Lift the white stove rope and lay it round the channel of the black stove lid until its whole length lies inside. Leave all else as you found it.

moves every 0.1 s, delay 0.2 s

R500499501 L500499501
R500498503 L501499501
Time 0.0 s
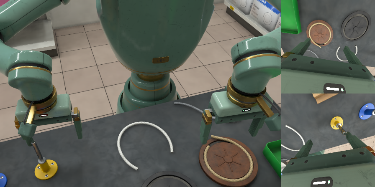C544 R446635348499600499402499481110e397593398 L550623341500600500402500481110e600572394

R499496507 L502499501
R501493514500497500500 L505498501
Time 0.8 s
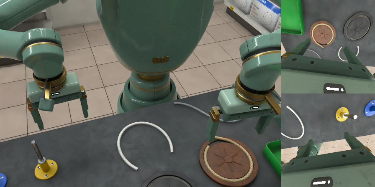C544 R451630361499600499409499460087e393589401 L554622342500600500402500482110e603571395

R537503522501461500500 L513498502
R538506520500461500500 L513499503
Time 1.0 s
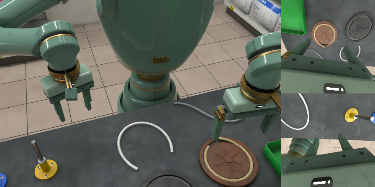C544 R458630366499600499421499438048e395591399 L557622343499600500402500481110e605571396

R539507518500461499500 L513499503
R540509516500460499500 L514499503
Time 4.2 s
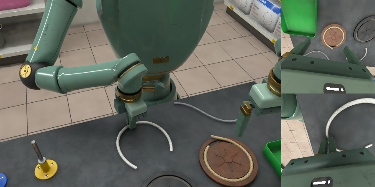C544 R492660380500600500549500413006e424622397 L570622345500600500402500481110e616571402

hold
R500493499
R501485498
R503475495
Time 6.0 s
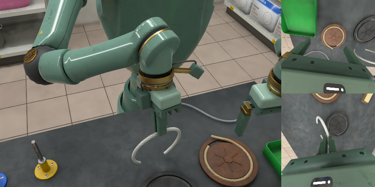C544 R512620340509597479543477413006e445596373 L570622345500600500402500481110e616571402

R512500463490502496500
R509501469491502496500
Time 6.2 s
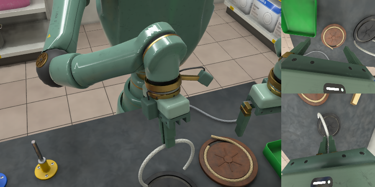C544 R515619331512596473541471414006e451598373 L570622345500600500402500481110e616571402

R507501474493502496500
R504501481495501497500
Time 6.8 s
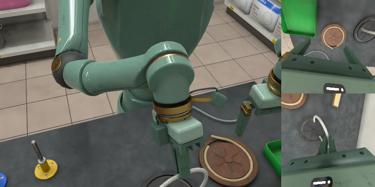C544 R520619314517590461536457417006e458600374 L570622345500600500402500481110e616571402

hold
hold
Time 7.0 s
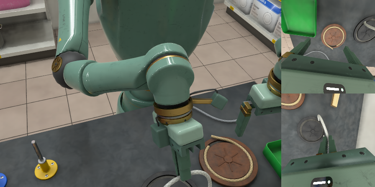C544 R521619313517590460535456417006e458600374 L570622345500600500402500481110e616571402

hold
R500499502
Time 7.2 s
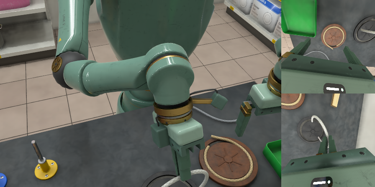C544 R521619313517590460535456417006e458600374 L570622345500600500402500481110e616571402

hold
hold
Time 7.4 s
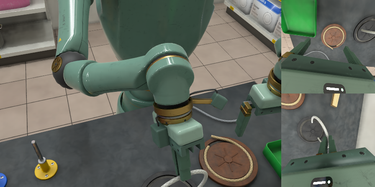C544 R521619313517590460535456417006e458600374 L570622345500600500402500481110e616571402

hold
hold
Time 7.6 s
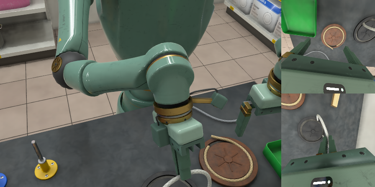C544 R521619314517590460535456417006e458600374 L570622345500600500402500481110e616571402

hold
hold
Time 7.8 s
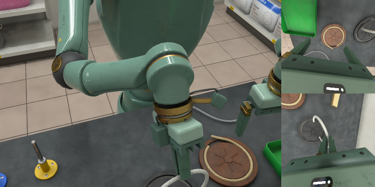C544 R521619314517590460535456417006e458600374 L570622345500600500402500481110e616571402

hold
hold
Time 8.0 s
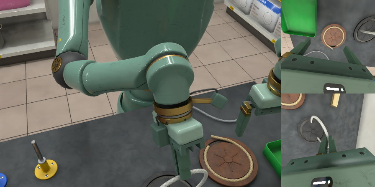C544 R521619314517590460535456417006e458600374 L570622345500600500402500481110e616571402

hold
hold
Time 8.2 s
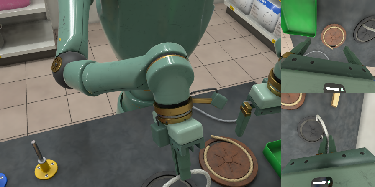C544 R521619314517590460535456417006e458600374 L570622345500600500402500481110e616571402

hold
hold
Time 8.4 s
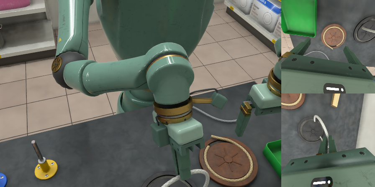C544 R521619314517590460535456417006e458600374 L570622345500600500402500481110e616571402

R500504500
R501508500
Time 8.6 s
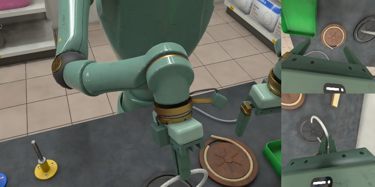C544 R521619314517590460535456417006e458600374 L570622345500600500402500481110e616571402

R501511502
R499511505
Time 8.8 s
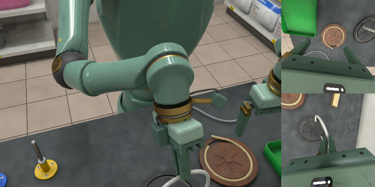C544 R521620314517590460535456417006e458601374 L570622345500600500402500481110e616571402

R496509510501500501500
R493506515502500501500
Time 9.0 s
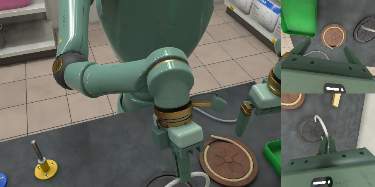C544 R521622314517590460535456417006e458602374 L570622345500600500402500481110e616571402

R491506521504500502500
R489507525506500502500
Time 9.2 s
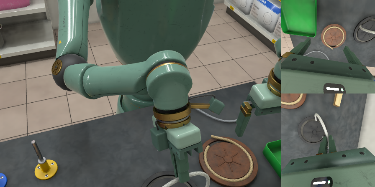C544 R520624316517590460536457417006e457603375 L570622345500600500402500481110e616571402

R489509527507500503500
R488512528508500503500e489509505
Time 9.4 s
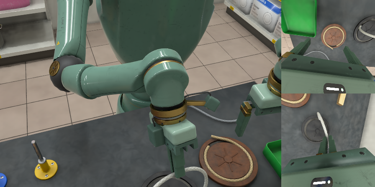C544 R518625320516591462536459416006e455605376 L570622345499600500402500481110e616571402

R489515526508500503500
R491517521508500503500
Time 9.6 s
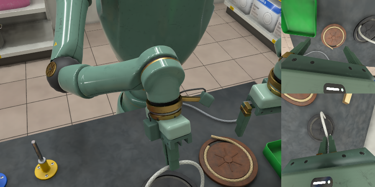C544 R516627325515593466537463415006e452606377 L570622345499600500402500481110e616571402

R494518516508500504500
R495518511508500504500
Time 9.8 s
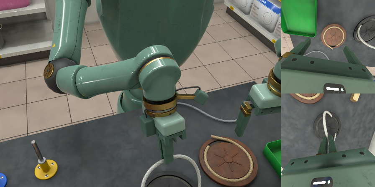C544 R514630330513595471537468413006e450609378 L570622345499600500402500481110e616571402

R497518506507500503500
R498517503506500502500
